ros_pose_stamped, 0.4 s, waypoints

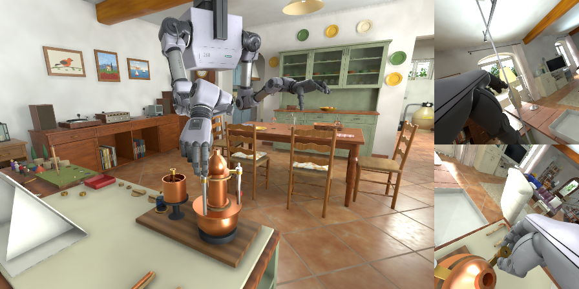R 585 -328 264, 0 1 -100, 80 -60 -1, 19, tips 15 30 124, 22 64 125, 5 64 125, -11 40 61, -27 38 55. L 457 249 426, 66 -26 -71, -75 -13 -65, 96, tips 15 12 123, 26 -105 124, 5 -106 125, -16 -106 122, -40 -102 103. Base. Camera 1072 -551 467, -85 46 -25, 48 88 -1
right_pose: {position: {x: 0.5850, y: -0.3283, z: 0.2642}, orientation: {x: -0.895, y: -0.447, z: -0.004, w: 0.005}}
right_gripper: {position: 0.0189}
right_thumb: {thumb_x: 0.0152, thumb_y: 0.0301, thumb_z: 0.1240}
right_index: {index_x: 0.0220, index_y: 0.0644, index_z: 0.1254}
right_middle: {middle_x: 0.0050, middle_y: 0.0635, middle_z: 0.1251}
right_ring: {ring_x: -0.0114, ring_y: 0.0400, ring_z: 0.0609}
right_little: {little_x: -0.0272, little_y: 0.0379, little_z: 0.0552}
left_pose: {position: {x: 0.4566, y: 0.2492, z: 0.4263}, orientation: {x: -0.663, y: 0.643, z: -0.354, w: 0.147}}
left_gripper: {position: 0.0960}
left_thumb: {thumb_x: 0.0150, thumb_y: 0.0120, thumb_z: 0.1231}
left_index: {index_x: 0.0259, index_y: -0.1054, index_z: 0.1244}
left_middle: {middle_x: 0.0050, middle_y: -0.1062, middle_z: 0.1253}
left_ring: {ring_x: -0.0161, ring_y: -0.1063, ring_z: 0.1217}
left_little: {little_x: -0.0397, little_y: -0.1020, little_z: 0.1032}
base: {forward: 0.0000, left: 0.0000, turn_left: 0.000}

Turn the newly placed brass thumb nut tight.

right_pose: {position: {x: 0.5860, y: -0.3298, z: 0.2650}, orientation: {x: -1.000, y: 0.022, z: 0.001, w: 0.000}}
right_gripper: {position: 0.0043}
right_thumb: {thumb_x: 0.0152, thumb_y: 0.0378, thumb_z: 0.1221}
right_index: {index_x: 0.0220, index_y: 0.0601, index_z: 0.1244}
right_middle: {middle_x: 0.0050, middle_y: 0.0592, middle_z: 0.1241}
right_ring: {ring_x: -0.0114, ring_y: 0.0410, ring_z: 0.0579}
right_little: {little_x: -0.0272, little_y: 0.0389, little_z: 0.0532}
left_pose: {position: {x: 0.4566, y: 0.2486, z: 0.4262}, orientation: {x: -0.663, y: 0.643, z: -0.354, w: 0.146}}
base: {forward: -0.0001, left: 0.0000, turn_left: 0.000}
